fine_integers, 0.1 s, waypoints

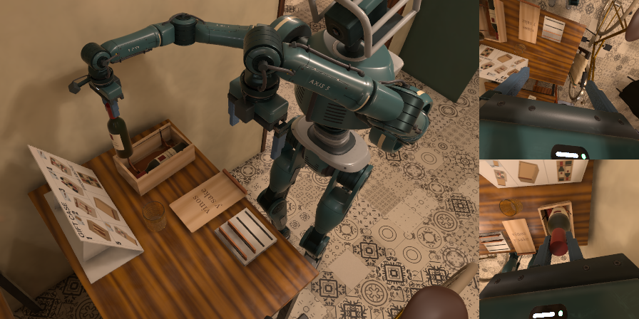R 541 -475 1115, 0 0 -100, 6 -100 0, 27. L 476 78 1420, 0 0 -100, 0 100 0, 110. Base. Camera 876 432 2025, -44 -43 -79, -73 68 4
54122,-47537,111466,-31365,-962,-38,2731,47621,7802,141983,2,-31398,-18,11000,0,0,0

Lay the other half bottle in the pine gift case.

53984,-47555,111676,-31360,-1100,-83,0,47496,7825,142037,5,-31418,6,11000,197,365,-239
